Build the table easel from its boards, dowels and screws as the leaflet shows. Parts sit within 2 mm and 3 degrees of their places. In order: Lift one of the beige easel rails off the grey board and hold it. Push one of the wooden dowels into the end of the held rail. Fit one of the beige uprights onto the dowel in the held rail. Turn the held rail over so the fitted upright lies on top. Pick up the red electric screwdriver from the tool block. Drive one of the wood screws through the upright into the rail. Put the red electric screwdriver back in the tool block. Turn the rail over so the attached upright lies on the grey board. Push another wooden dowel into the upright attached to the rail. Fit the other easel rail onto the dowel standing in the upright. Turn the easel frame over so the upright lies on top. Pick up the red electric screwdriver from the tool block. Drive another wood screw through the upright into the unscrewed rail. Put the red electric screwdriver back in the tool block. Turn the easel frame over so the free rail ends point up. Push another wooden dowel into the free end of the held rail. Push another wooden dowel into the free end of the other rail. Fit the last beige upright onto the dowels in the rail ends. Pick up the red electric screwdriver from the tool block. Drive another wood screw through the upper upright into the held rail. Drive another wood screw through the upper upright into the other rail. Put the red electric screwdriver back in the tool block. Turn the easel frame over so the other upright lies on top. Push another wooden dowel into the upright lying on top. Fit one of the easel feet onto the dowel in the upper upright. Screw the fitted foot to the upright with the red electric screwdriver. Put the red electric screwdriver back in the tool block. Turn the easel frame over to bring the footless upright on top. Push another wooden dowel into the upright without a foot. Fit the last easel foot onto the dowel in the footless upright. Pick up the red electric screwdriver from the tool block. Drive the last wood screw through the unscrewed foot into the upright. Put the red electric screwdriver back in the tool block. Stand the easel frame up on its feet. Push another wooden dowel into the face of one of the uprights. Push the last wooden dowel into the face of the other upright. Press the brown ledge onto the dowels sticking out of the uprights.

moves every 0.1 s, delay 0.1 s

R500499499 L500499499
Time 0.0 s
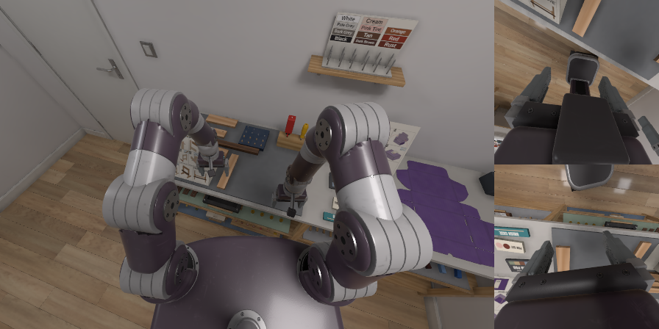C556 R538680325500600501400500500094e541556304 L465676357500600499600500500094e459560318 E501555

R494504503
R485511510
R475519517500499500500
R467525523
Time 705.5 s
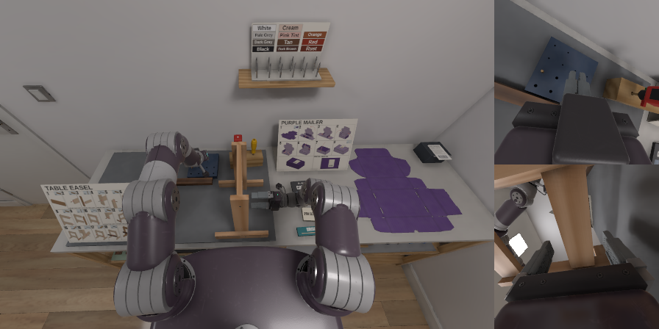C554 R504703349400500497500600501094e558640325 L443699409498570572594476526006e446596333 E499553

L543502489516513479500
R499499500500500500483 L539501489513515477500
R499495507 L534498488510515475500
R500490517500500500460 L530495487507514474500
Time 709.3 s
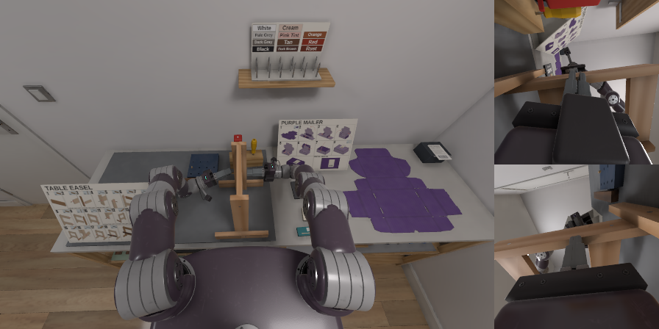C554 R498688379400501497501600500000e552640331 L480689380591489540501404471006e432631330 E499553

hold
hold
R497498499 L506500498500500499500
R497498499500500500500 L508500498
R498498499 L505499498
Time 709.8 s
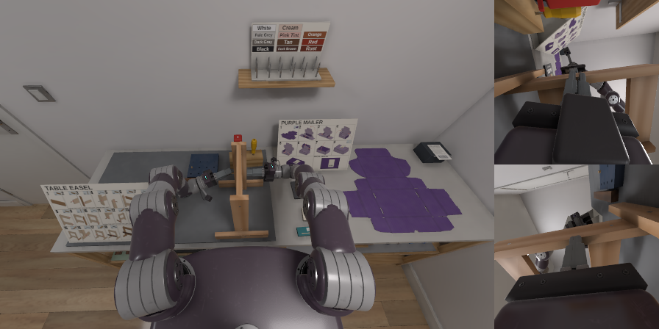C554 R498688379400501496501600500000e552640332 L480689380591488540500404471006e433632330 E499553

L501500498500501501511
R499498499
L501499498
hold
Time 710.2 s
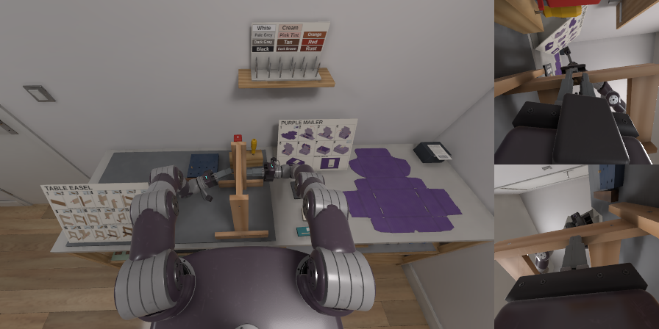C554 R498688379400501496501600500000e552640332 L480689380591489540501404471017e433632330 E499553

L498499499
L492498498
L488497496
L493493493
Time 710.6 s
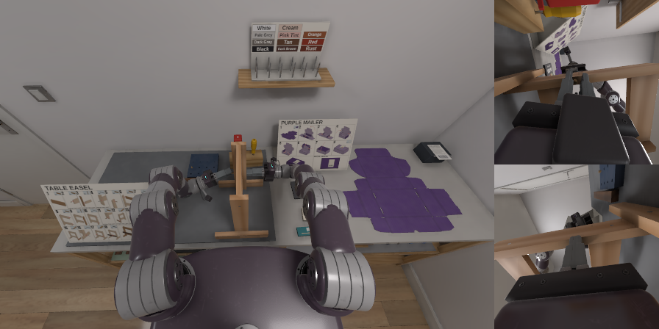C554 R498688379400501496501600500000e552640332 L478689379591489539501404471017e431631330 E499553

L500491491
L506493494
L508497497
R497499499 L509499498
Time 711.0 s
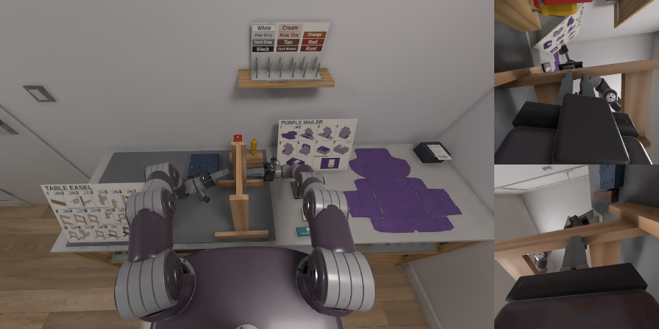C554 R498688379400501496501600500000e552640332 L479686377591489540501404471017e431628331 E499553

R494499499 L510500498
R492499499 L513500498
R490499498 L515499498500501499500
hold
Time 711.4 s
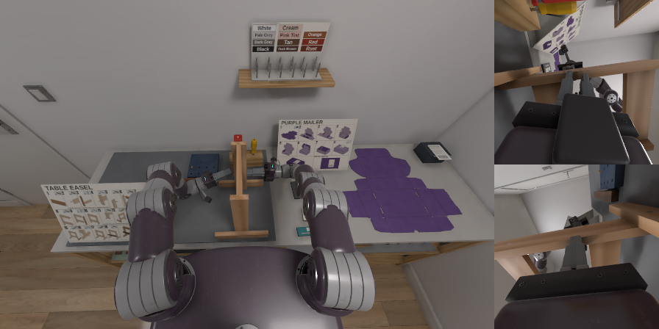C554 R498688379400501496501600500000e552640332 L480686377591489541502404471017e432627331 E499553

R489499498
hold
hold
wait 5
R499499499 L499499498
